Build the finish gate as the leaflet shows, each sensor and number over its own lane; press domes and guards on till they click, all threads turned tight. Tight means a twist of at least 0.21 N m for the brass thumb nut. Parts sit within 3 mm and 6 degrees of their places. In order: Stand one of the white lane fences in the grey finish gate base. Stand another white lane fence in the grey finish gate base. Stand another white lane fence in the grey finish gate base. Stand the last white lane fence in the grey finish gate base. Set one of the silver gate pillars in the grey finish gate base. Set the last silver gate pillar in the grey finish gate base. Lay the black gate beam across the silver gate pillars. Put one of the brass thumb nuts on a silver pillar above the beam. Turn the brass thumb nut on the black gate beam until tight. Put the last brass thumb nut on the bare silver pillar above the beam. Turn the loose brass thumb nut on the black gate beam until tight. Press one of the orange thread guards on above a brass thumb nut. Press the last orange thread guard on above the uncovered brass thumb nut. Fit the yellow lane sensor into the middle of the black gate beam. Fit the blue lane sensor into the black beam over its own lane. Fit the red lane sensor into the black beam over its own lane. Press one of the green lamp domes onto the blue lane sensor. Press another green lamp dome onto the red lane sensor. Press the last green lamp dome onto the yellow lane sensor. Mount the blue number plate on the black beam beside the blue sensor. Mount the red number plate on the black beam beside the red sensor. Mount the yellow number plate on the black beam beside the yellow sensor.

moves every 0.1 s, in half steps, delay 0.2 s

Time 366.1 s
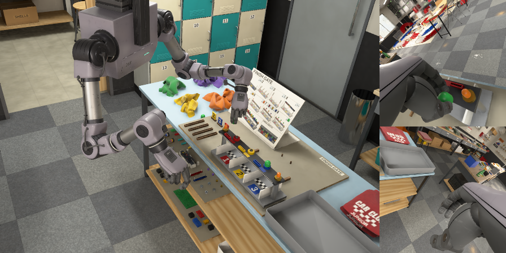C535 R491726487500600500585500448043t515518624i523576625m505576625r489540565l473538559e415726534 L561752622498600497514504599017t515469624i522439625m505437625r488457555l472460551e501724684

L500556479t502480493i499508497m500512495
L498544501502500499500t502478492i499510496m500513494
L500516503t502476491i499511496m500514493
L501502502t502479493i499509497m500513494
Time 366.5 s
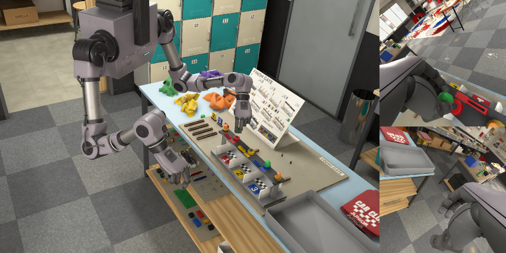C535 R491726487500600500585500448043t515518624i523576625m505576625r489540565l473538559e415726534 L563759611498600496503504600017t515470624i522439625m505437625r488457555l472460551e497728672

Lt502482494i499507498m500511495
hold
hold
L502506499
